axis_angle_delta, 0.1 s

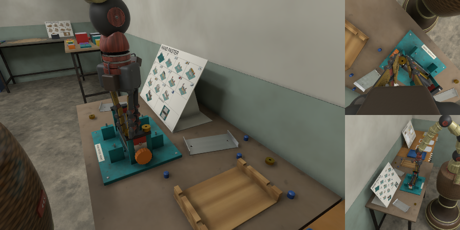R 428 92 142, -1 0 -100, -76 65 1, 23. Base. Camera 388 -384 433, 30 82 -49, 93 -36 -3

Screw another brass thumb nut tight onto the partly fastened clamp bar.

position: 0.0 0.0 0.0; rotation: 0.00 0.00 -1.00 20.8; gripper: 3.3
base: 0.0 0.0 0.0
